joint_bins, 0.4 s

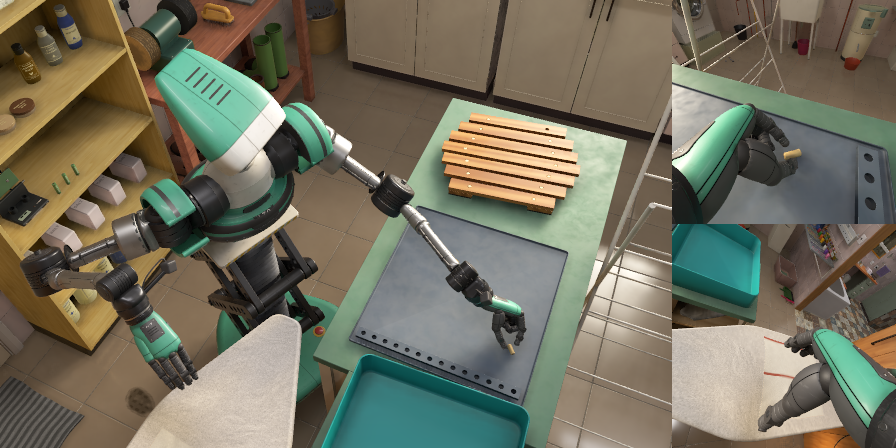R joints 106 110 -67 130 -85 82 -158, 346 -397 271, 0 0 -100, 100 0 0, 96, tips 15 -12 123, 21 106 124, 4 106 125, -12 107 122, -28 104 102. L joints 58 25 -39 61 12 -61 98, 747 276 28, 50 -31 -81, -48 -87 4, 9, tips 15 -30 125, 15 -64 125, 7 -44 74, -10 -40 66, -21 -39 60. Torso joints 263. Base. Camera 1076 -496 1449, -51 39 -77, 66 75 -6

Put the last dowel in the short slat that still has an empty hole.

128 128 128 128 128 128 128 255 128 128 128 128 128 128 128 128 128 128 128 128 128 128 128 126 126 128 123 126 133 129 25 128 128 128 128 128 128 128 128 128 128 128 128 128 128 128 128 128 128 128
